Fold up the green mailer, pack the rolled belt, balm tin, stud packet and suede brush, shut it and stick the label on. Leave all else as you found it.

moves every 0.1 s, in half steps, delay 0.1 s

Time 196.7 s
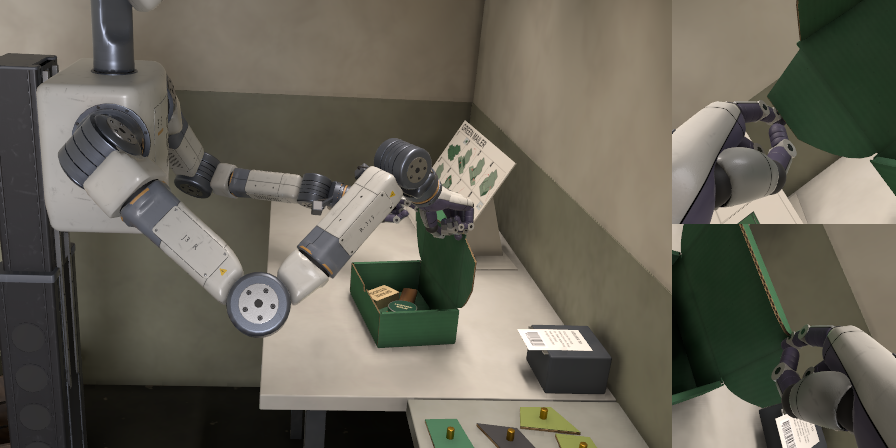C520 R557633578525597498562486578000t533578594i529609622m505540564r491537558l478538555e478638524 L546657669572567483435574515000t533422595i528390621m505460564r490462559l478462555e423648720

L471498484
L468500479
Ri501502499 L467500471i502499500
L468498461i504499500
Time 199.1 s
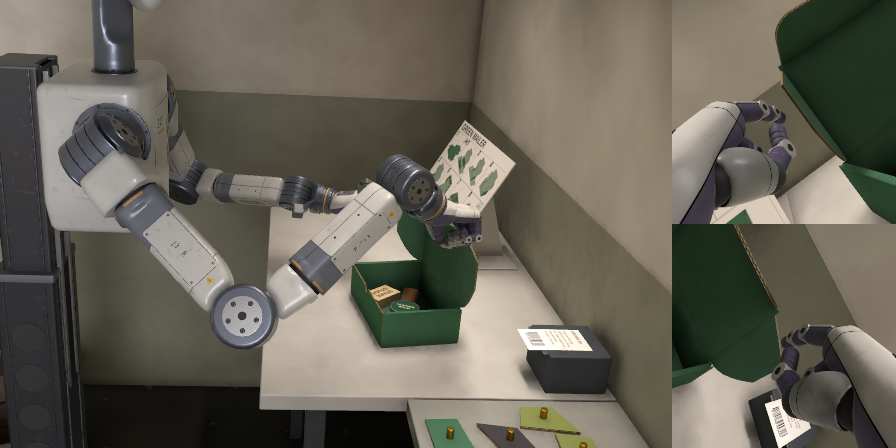C520 R560634566531595507562474574000t533578594i530611621m505540564r491537558l478538555e473641518 L537657664572567482435574516000t533422595i529388621m505460564r490462559l478462555e416652718

R537558461546510473500i499499500 L497432503528510536500
R542576490546510473500 L490430502531510544500
R537588515546512473500 L487430503531510544500
R526594532544512474500e447564578 L491430498531512544500
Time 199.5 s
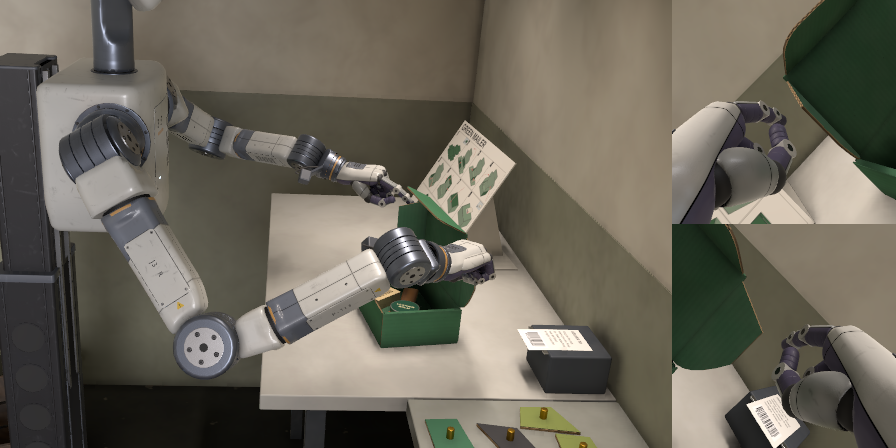C520 R568646560548581533559442556000t533578594i529610621m505540564r491537558l478538555e460652518 L536645666553584493421552532000t533422595i529390621m506460564r490462559l478462555e430628733

R514576530533510478500 L508436491529512544500
R506540518517506488500 L532448477529512544500
R505510504 L537464474523510535500
L522480482513506519500
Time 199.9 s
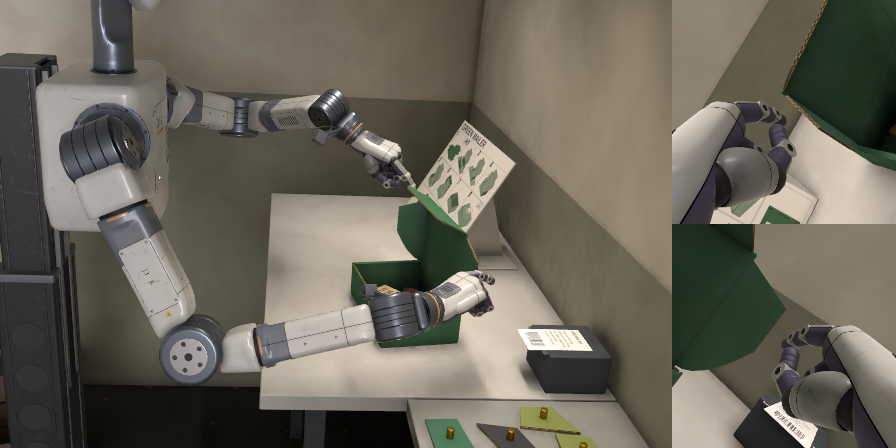C520 R571657565559567544554426540000t533578594i529610621m505540564r491537558l478538555e452662530 L538634664526596508413520546000t533422595i529390621m505460564r490462559l478462555e447614732

hold
hold
L499500502
hold
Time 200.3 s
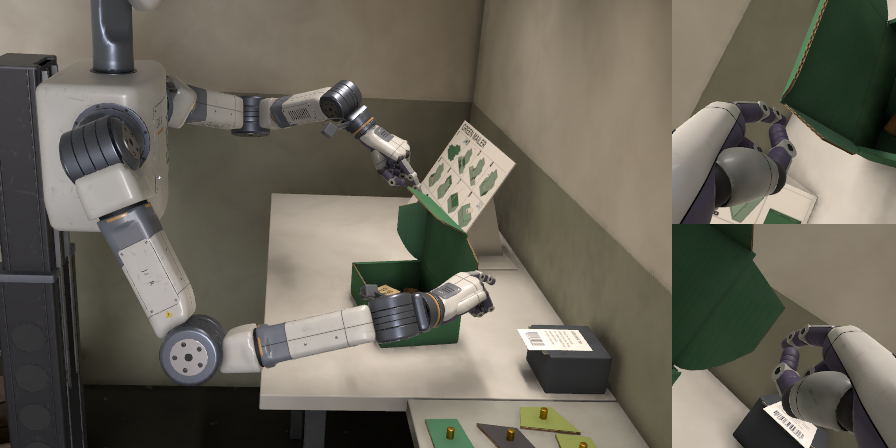C520 R571657565559567544554426540000t533578594i529610621m505540564r491537558l478538555e452662530 L539633663522597511413514547000t533422595i529390621m506460564r490462559l478462555e454612728

hold
L501500498
R500500500 L501500498
R500500500
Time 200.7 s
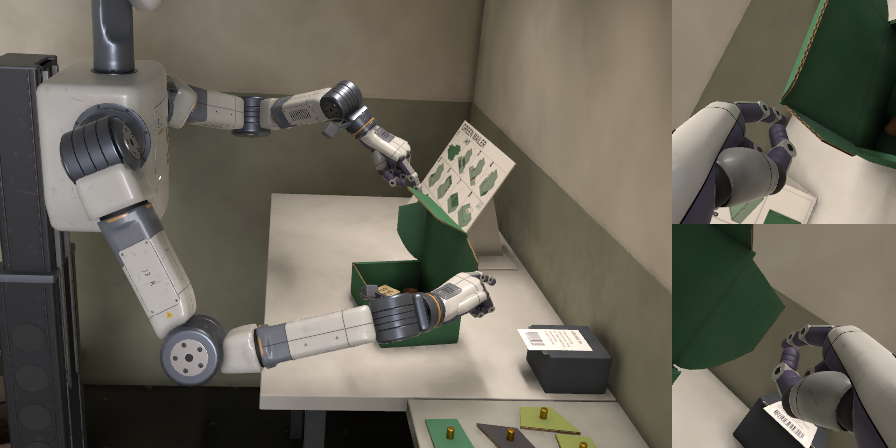C520 R571658565559567544554426540000t533578594i529610621m505540564r491537558l478538555e453662530 L540633663522597511413514547000t533422595i529390621m505460564r490462559l478462555e455612728

hold
hold
hold
R496500507 L500500490
R493500518500498500500 L502500478500498500500
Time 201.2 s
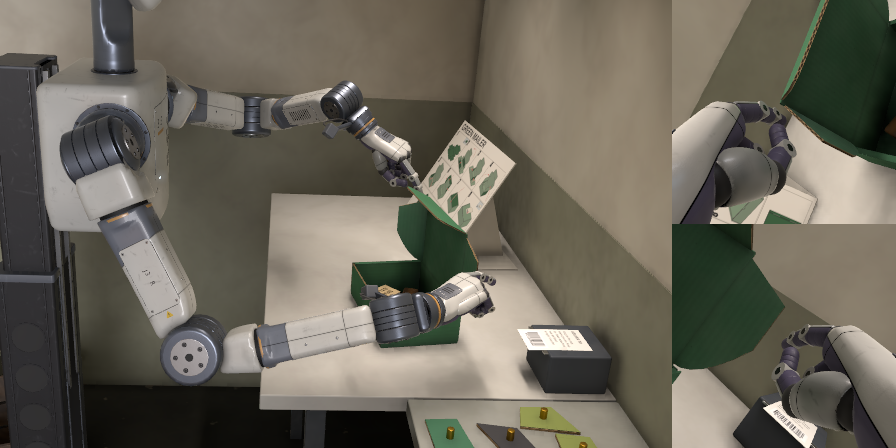C520 R571658565559567544554426540000t533578594i529610621m505540564r491537558l478538555e453662530 L540633662522597511413514547000t533422595i529390621m506460564r490462559l478462555e455613727

R493500525 L503500471
R492500522500498500500 L504498473500496500500
R489500514 L504498483
R482500506
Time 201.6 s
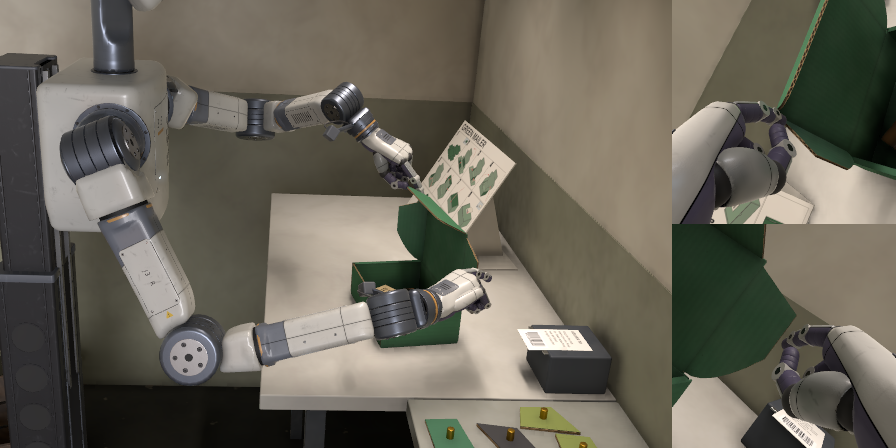C520 R570658569559567545553426541000t533578594i529610621m505540564r491537558l478538555e452662531 L540633658522597512412514546000t533422595i529390621m505460564r490462559l478462555e458613725

R476500501
R472498500
R465500505500498500500 Li501499499
R458500510i502500500
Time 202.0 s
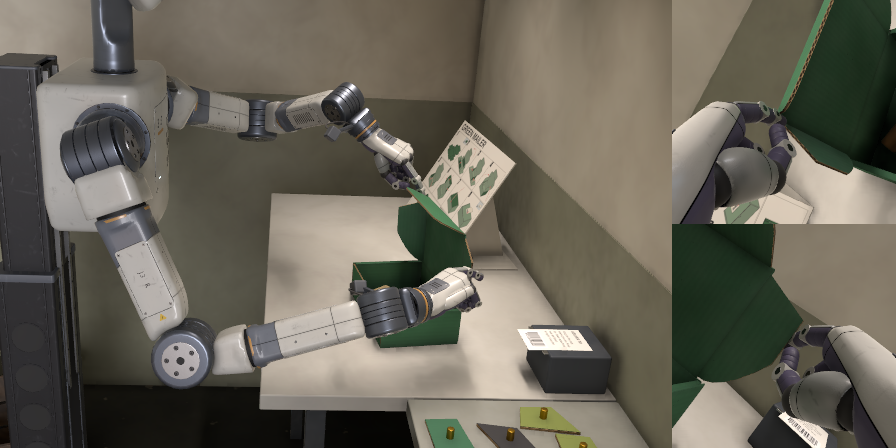C520 R566658570559567545554426541000t533578594i527610621m505540564r491537558l478538555e448664531 L541633657522597512412514545000t533422595i528391622m505460564r490462559l478462555e459614724

R456500519 L498500499
R456500526i504501500
R458500535 Li504495499
R462500544 Li505494498
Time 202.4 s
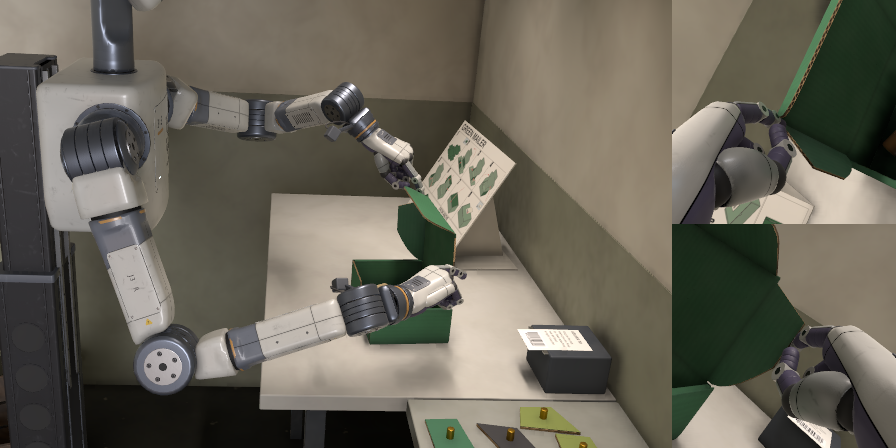C520 R558657572559567545554426540000t533578594i526608622m505540564r491537558l478538555e441667530 L541633658522597512412514545000t533422595i526394622m506460564r490462559l478462555e459614724

R469500547i504501499e478510511 Li505494498
R476500548e486504501 Li504495498
R487500551i503501499e495502506 Li505495498
R493502553e502500510
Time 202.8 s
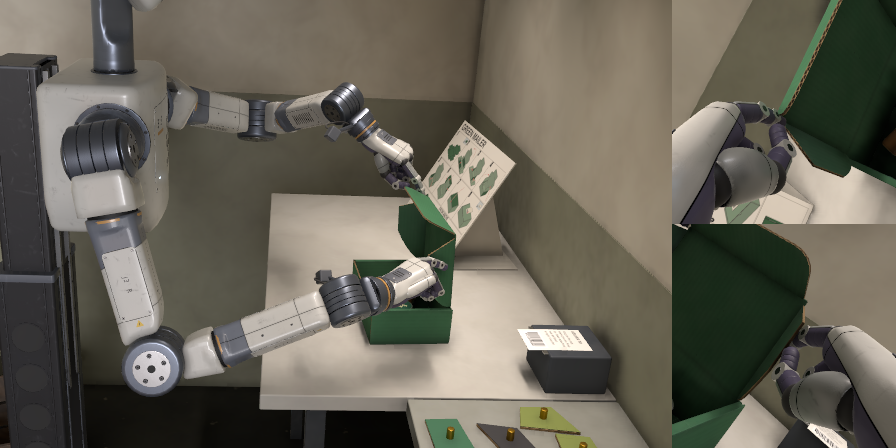C520 R551657580559567545553426540000t533578594i527609622m505540564r491537558l478538555e436669532 L541633658522597512412514545000t533422595i527391622m505460564r490462559l478462555e459614724

R498502540i505502499e506500508
Re504500501 Li505495498
R502500504
Ri502502499 Li504497498
